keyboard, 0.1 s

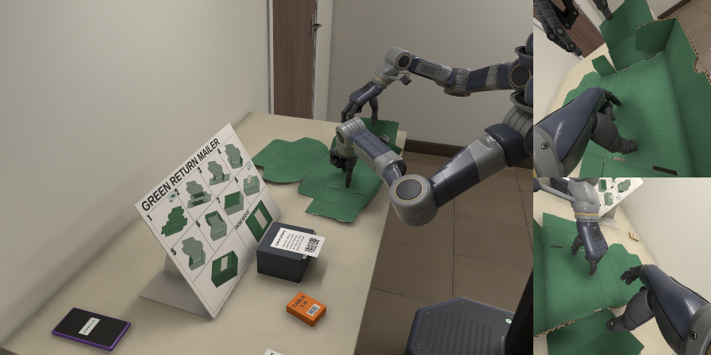R 305 602 1348, -4 100 -2, -95 -5 -30, 84, tips 15 -2 125, 24 99 126, 6 97 125, -10 40 66, -21 39 60. L 243 721 1203, 0 100 0, -4 0 -100, 52, tips 15 -1 125, 15 -93 125, 6 -44 74, -10 -41 66, -21 -39 59. Base. Camera 742, -1 51 86, 100 2 0

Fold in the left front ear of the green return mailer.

R> a1 f7 s21 e3 l1 x21 thumb 0 1 0 index 0 -2 0 middle 0 -5 0 L> a4 r1 s7 q3 x5 index 0 0 1
